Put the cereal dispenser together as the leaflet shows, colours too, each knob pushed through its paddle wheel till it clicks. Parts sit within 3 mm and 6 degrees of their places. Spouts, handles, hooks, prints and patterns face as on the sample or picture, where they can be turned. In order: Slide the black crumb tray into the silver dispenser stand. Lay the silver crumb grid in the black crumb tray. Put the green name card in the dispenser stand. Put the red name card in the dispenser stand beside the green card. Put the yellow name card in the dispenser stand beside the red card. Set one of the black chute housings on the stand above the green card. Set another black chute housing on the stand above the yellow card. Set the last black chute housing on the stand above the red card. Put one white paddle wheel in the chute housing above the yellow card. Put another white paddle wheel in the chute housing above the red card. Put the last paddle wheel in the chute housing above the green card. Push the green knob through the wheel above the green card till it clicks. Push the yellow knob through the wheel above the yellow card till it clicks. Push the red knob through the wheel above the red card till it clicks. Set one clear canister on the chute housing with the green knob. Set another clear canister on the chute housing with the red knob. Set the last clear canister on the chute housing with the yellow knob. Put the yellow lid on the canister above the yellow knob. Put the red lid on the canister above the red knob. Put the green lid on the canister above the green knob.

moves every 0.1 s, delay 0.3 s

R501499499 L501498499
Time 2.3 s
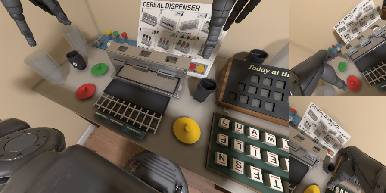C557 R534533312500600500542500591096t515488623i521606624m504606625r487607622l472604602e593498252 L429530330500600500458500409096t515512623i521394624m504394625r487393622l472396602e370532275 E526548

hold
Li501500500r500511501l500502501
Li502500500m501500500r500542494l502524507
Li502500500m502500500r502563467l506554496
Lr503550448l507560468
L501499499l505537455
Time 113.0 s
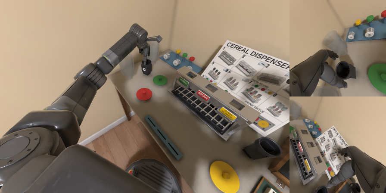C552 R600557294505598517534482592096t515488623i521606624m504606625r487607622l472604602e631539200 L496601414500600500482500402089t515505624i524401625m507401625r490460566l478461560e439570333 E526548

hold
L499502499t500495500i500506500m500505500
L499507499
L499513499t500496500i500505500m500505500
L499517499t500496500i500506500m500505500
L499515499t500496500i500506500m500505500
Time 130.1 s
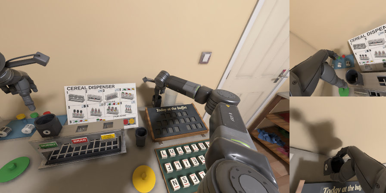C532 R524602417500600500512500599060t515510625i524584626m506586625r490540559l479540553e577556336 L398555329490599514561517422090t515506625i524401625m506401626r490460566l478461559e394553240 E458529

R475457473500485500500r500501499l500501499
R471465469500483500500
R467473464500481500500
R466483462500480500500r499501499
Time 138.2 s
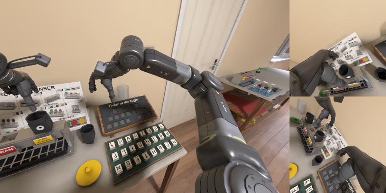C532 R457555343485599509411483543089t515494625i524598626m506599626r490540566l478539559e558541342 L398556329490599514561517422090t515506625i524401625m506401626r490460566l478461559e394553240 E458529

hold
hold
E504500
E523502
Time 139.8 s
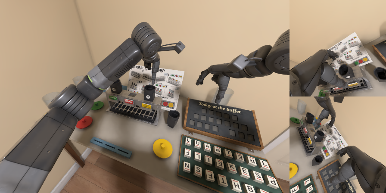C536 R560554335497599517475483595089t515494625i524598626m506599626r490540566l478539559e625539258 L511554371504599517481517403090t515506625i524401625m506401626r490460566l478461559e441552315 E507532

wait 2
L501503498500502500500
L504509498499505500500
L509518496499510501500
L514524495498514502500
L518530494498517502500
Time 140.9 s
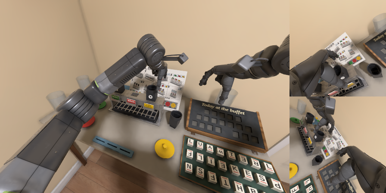C536 R561554335497599517475483595089t515494625i524598626m506599626r490540566l478539559e626539257 L518564369504599513462514408090t515506625i524401625m506401626r490460566l478461559e442558316 E508532

L519533494497518502500
L520533494498518502500
L520534493498518502500
L520534494498519502500
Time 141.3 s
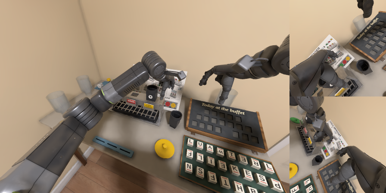C536 R561554334497599517475483595089t515494625i524598626m506599626r490540566l478539559e626539257 L526578367504600508439509421090t515506625i524401625m506401626r490460566l478461559e444566315 E508532

L519534494497519502500
L518531494498517501500
L516528494498515501500
L512521495499512501500
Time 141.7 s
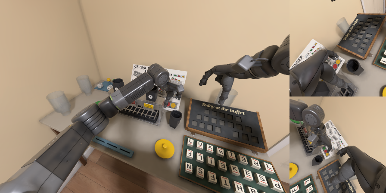C536 R561554334497599517475483595089t515494625i524598626m506599626r490540566l478539559e625539257 L535593365502600504421504439090t515506625i524401625m506401626r490460566l478461559e449572313 E508532

L508513497499508501500
L503506498500504500500
hold
hold
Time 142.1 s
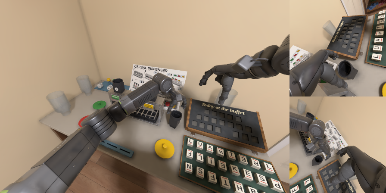C537 R561554334497599517475483595089t515494625i524598626m506599626r490540566l478539559e625539257 L542605363500600501409500458090t515506625i524401625m506401626r490460566l478461559e456575312 E508532

hold
hold
hold
hold
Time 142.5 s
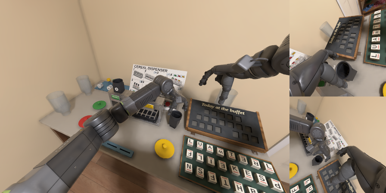C536 R560554334497599517475483595089t515494625i524598626m506599626r490540566l478539559e625539257 L543606362500600500408500461090t515506625i524401625m506401626r490460566l478461559e458576311 E508532

L499502499t500496500i500505500m500505500
L499506499e500500500
L499513499t500497500i500505500
L498516499t500497500i500505500m500505500
L498516498499500500500t500497500i500505500
L499510499t500497500i500505500m500505500
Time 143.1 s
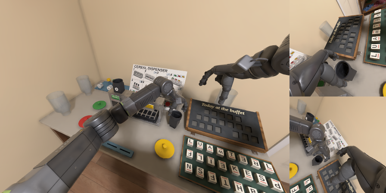C536 R560554335497599517475483595089t515494625i524598626m506599626r490540566l478539559e625539257 L543609362500600500408500461081t515502625i524406625m506405625r490460566l478461559e457576311 E508532

L500504499t500497500i500505500m500505500
Lt500497500i500505500m500505500
Lt500497500i500505500m501505500
Lt500497500i500505500m501505500
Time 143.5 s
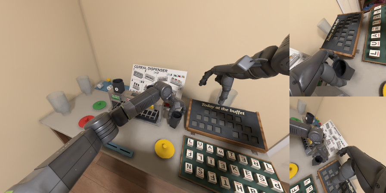C536 R560554335497599517475483595089t515494625i524598626m506599626r490540566l478539559e625539257 L543614362500600499408500461071t515498625i524413625m506411626r490460566l478461559e457579310 E508532

Lt500501500i500501500m500505500
Lt500502500i500499500m500502500
Lt500487500i499506500m500505499r500500499l501500499
Lt501471498i499513499m500511498r500500497l501500497
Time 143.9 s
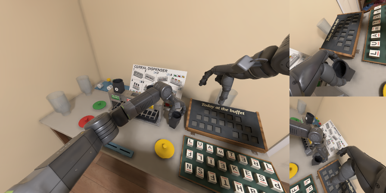C536 R561554335497599517475483595089t515494625i524598626m506599626r490540566l478539559e625539257 L543615362500600500408500461065t515497625i524417625m507416626r490460566l478461559e457579310 E508532

Lt502462494i499518497m499518495
Li499518497r500500497l501500497
Lt502464494i498520497m499520495r500500497
L499496499m500519495l501499498
L499491499r500500497l500500498
L496482498500498500500
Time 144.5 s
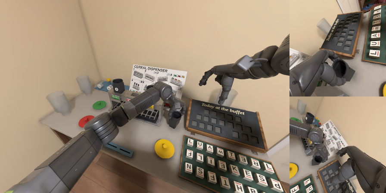C536 R560554335497599517475483595089t515494625i524598626m506599626r490540566l478539559e625539257 L543615362500600500408500461061t515494625i524418625m506418625r490460563l479461556e457579310 E508532

L490472496500494500500r500499497l500500498
L483466493501489500500
L476465490500484500500
L473466488500482500500t503463494r499499499l500499499
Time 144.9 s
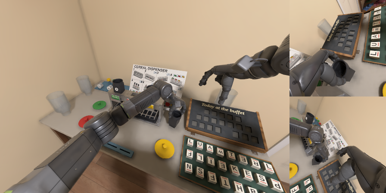C536 R560554335497599517475483595089t515494625i524598626m506599626r490540566l478539559e625539257 L542610362500600500409500460061t515494625i524418625m506419625r490460559l479461554e455577311 E508532

L472467487500481500500
L472467487500481500500e478487504
L471467488499480500500r500499499l500499499
L472466488499480500500
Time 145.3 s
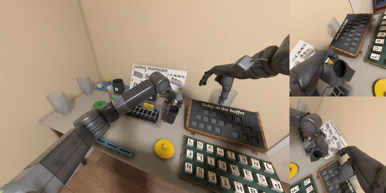C536 R560554335497599517475483595089t515494625i524598626m506599626r490540566l478539559e625539257 L533597358500600500420500440061t515494625i524418625m506419625r490459557l479460552e445574313 E508532

L471466488500480500500
L471467489500481501500
L469469491499481501500
L467474496499481500500
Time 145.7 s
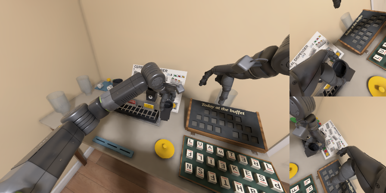C536 R561554335497599517475483595089t515494625i524598626m506599626r490540566l478539559e626539257 L522584353501600500439500421061t515494625i524418625m506419625r490458556l478459551e437569314 E508532

L462479504500481500500
L459487512500481501500
L459493519500481501500
L463497525500481500500
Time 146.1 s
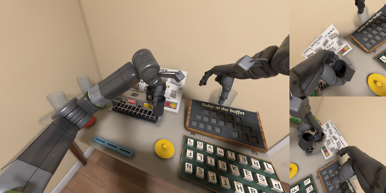C536 R561554335497599517475483595089t515494625i524598626m506599626r490540566l478539559e625539257 L509573351501600500463500407061t515494625i524418625m506419625r490458556l478458551e432564314 E508532

L470499528500481500500
L476499529500481500500e499491501
L483499529500481501500
L486498530500481500500
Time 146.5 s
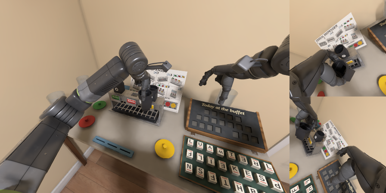C536 R561554335497599517475483595089t515494625i524598626m506599626r490540566l478539559e626539257 L494570359500600500489500401061t515494625i524418625m506419625r490458556l478458551e426562314 E508532

L489498530500481500500
L489499530501481500500
L490499531501480500500
L489499531501480500500
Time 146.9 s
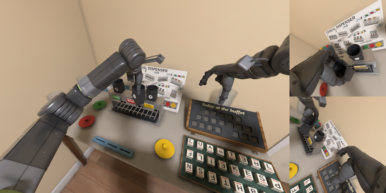C536 R561554335497599517475483595089t515494625i524598626m506599626r490540566l478539559e626539257 L487570370500600499513499401061t515494625i524418625m506419625r490458556l478458551e428559314 E508532

L489499530500481501500
L489500529501482501500
L490502529501482500500
L492506523501486500500
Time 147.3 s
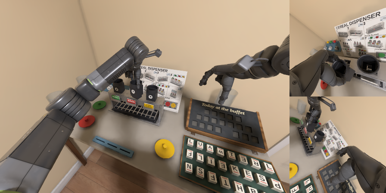C537 R561554334497599517475483595089t515494625i524598626m506599626r490540566l478539559e626539257 L483570384500600499543499410061t515494625i524418625m506419625r490458556l478458551e439553315 E508532

L495509512501492500500
L498509503
hold
hold
